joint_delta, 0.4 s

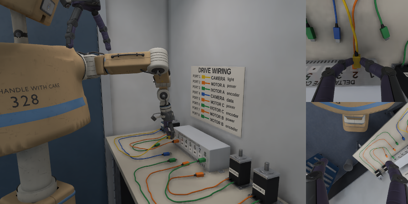R joints 152 -18 -127 52 69 106 -148, 266 41 1380, 5 0 -100, 0 100 0, 126, tips 0 -74 146, 0 74 147. L joints 97 19 116 100 57 -7 111, 262 605 930, 11 12 -99, -75 66 0, 9, tips 0 13 144, 0 -13 146. Torso joints 600. Base. Camera 701 -428 1329, -46 87 -18, 89 46 -2

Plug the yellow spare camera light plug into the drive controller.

R500502499501501500500500 L461574518429501497486491t500463474i500552454 B500500500
